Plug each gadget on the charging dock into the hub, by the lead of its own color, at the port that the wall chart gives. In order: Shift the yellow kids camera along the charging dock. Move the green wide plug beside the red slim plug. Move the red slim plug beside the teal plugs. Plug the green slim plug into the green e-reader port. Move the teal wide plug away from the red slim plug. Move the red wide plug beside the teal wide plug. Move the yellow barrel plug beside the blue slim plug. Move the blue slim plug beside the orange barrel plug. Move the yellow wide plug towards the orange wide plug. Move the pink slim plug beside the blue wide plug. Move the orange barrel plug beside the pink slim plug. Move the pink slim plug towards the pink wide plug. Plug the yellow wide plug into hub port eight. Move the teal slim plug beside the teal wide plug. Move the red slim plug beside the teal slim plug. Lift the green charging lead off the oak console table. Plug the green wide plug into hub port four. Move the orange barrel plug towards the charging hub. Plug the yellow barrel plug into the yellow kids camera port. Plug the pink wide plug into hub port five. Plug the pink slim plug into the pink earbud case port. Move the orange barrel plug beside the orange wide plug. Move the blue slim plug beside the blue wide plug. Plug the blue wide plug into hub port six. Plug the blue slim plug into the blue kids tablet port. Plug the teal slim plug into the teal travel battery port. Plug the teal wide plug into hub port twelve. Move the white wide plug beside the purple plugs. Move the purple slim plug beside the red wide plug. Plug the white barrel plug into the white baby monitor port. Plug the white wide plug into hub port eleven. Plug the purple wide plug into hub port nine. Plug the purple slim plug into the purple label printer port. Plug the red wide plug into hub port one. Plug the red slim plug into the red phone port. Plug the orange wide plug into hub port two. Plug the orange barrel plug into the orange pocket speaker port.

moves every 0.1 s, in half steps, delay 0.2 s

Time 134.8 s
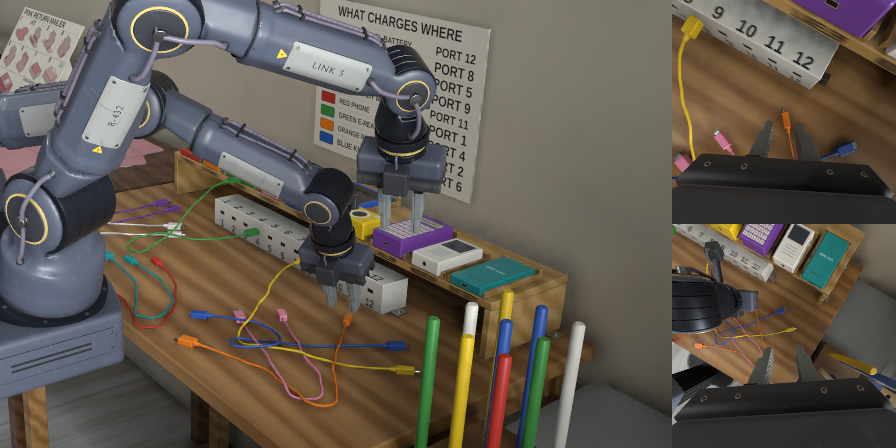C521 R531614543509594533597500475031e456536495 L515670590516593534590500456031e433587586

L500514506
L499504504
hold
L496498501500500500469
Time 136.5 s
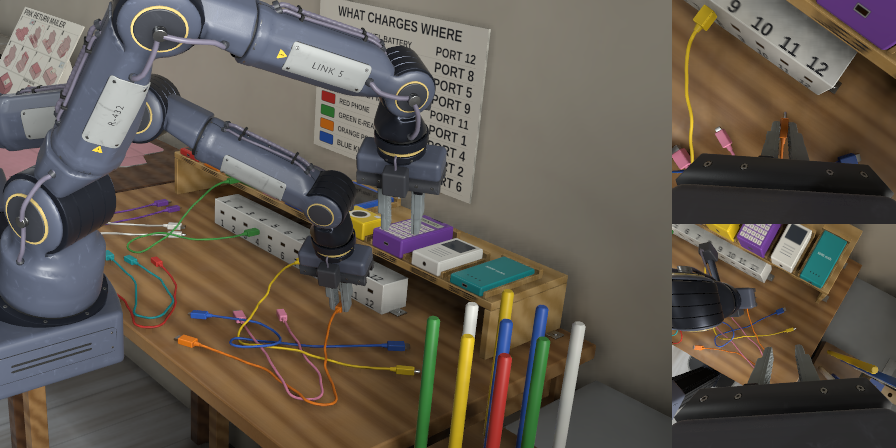C521 R531615543510594533595500470031e456535495 L513668592512593536595499470011e433586586

R504562518496572501500 L424428483499462502500
R504564518498576501500 L411438476499466502500
R503566519497578503500 L403442469500468500500
R503568519497578503500 L401446469502470501500
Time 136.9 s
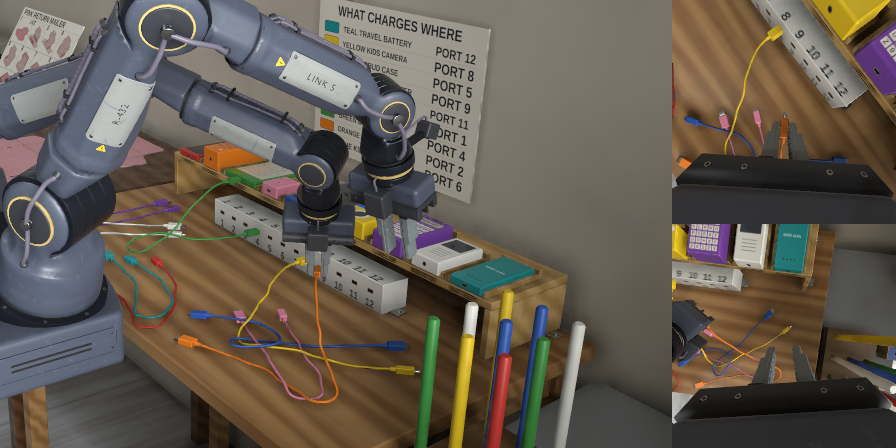C521 R532626546521595524575500434024e458536498 L501652590500593537600500500011e428571584

R503570519499576504500 L403448469501472502500
R502574517499572504500 L406450470499474502500e447438496
R503582513499560504500 L419458476500478500500
R501582511499544502500 L440470484500482500500
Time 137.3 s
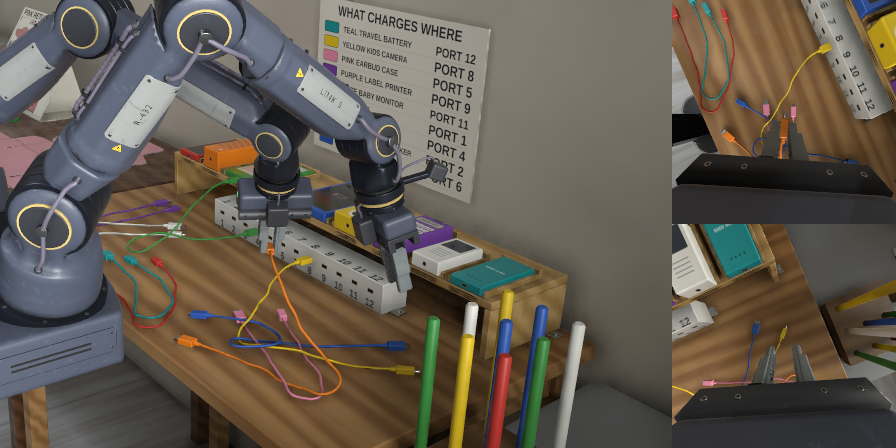C521 R533641550527596508530500405024e467538506 L481641584492593537598500522011e416554581

R500574508500532500500 L466482489
R498558506500522500500e536530528
R497532503500512500500
hold
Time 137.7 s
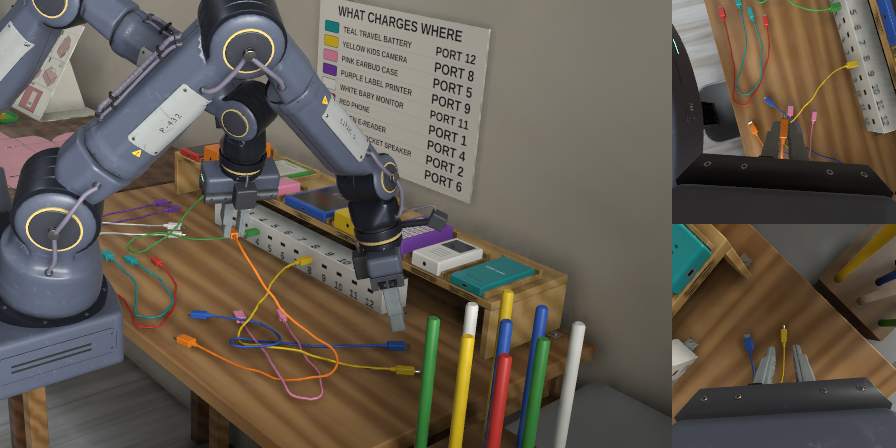C521 R534658552526597498495500400024e477545517 L468634580488593535594499534011e408545581

L496498499500500500500
hold
hold
R506520500
